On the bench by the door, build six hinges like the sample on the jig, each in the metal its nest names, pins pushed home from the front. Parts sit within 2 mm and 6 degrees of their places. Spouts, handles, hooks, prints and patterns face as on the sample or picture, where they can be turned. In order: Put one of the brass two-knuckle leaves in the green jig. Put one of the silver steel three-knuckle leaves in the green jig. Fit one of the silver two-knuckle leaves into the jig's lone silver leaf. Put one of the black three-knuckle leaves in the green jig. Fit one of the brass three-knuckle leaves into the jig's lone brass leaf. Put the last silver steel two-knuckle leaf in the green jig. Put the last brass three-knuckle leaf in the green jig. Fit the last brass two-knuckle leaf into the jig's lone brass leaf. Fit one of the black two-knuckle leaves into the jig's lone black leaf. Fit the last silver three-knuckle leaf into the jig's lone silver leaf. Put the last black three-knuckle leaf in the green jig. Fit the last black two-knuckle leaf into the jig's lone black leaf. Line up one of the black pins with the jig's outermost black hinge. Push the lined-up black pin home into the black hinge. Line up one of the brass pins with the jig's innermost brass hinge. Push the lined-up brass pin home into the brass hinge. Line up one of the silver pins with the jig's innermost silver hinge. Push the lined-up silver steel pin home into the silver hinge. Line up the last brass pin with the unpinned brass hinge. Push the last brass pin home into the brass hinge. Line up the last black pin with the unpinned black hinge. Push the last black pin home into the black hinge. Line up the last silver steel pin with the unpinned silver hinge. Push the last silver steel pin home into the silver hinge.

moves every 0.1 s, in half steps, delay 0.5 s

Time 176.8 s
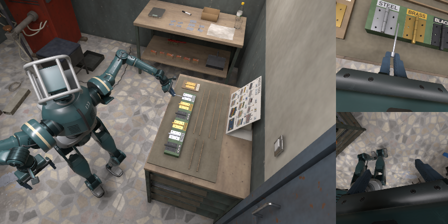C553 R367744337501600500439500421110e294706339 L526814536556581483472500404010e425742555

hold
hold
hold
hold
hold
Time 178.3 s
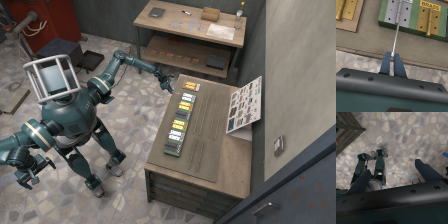C553 R367744337501600500439500421110e293706338 L524815542555582484471500404010e424743556

L510502494
L511500497
L511500497
L512500495
L514500493
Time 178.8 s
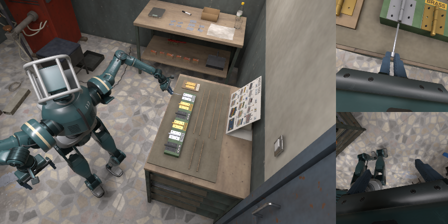C553 R367744337501600500439500421110e293706338 L525819542556582485474500403010e426743555

L517498492
L514498493
hold
L512498495
hold
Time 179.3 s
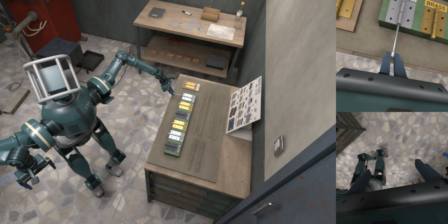C553 R367744337501600500439500421110e294706338 L527819541555582486474500403010e429743554

hold
L505498497
L501498498500500500510
L500498500500500500508
hold
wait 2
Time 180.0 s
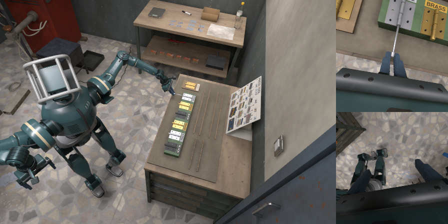C553 R367744337501600500439500421110e293706338 L528819541555582486474500403010e429743554

hold
L498502499501500502500
L494502500503500511500
L489504501507502522500
L488504505509502529500
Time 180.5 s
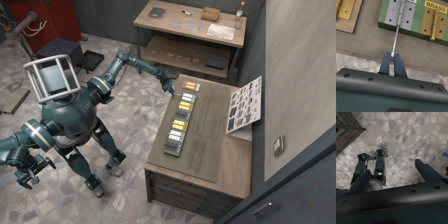C553 R367744337501600500439500421110e293706338 L528819541555582486474500403018e429743554

L486504505508502533500
L487502503506502531500
L489502501506502524500
L493502502505500514500
hold
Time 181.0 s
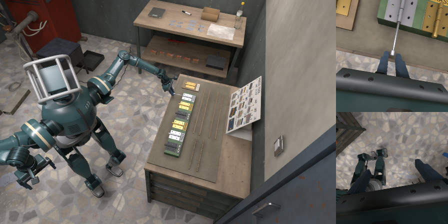C553 R367744337501600500439500421110e293706338 L526820541542590489473501404018e433741553

hold
L501498498500500500482
hold
L500500500
hold
